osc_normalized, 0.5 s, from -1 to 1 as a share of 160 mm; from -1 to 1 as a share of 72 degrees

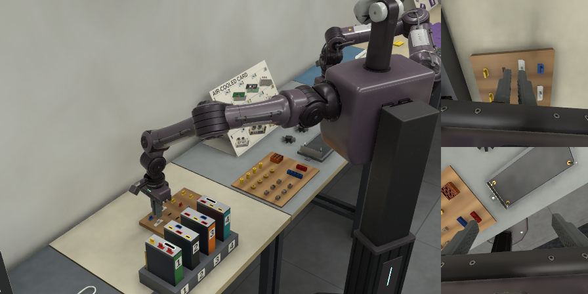R 476 -158 238, 0 0 -100, 0 -100 0, 110. L 300 634 80, 0 0 -100, 95 32 0, 10. Base. Camera -1051 1032 1221, 77 -36 -53, -42 -91 0

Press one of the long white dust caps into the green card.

[0.000, 0.000, 0.000, 0.000, 0.000, 0.000, -1.00, 0.116, -0.047, -0.188, -0.001, 0.004, 0.115, 0.83, 0.000, 0.000, 0.000]
